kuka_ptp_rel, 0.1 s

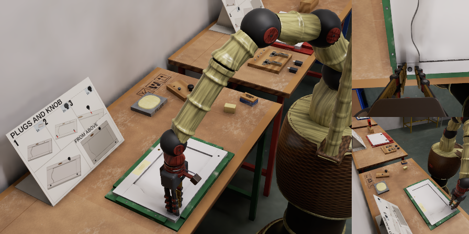R joints -58 34 33 78 0 36 56, 356 529 46, -1 -1 -100, 4 -100 1, 25. Torso joints 235. Base. Camera -229 1390 1189, 45 -67 -60, -83 -55 -1

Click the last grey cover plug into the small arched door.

PTP_REL {A1 0.13, A2 -0.61, A3 -0.08, A4 0.37, A5 -0.01, A6 0.32, A7 -0.12}
GRIP(26.0)
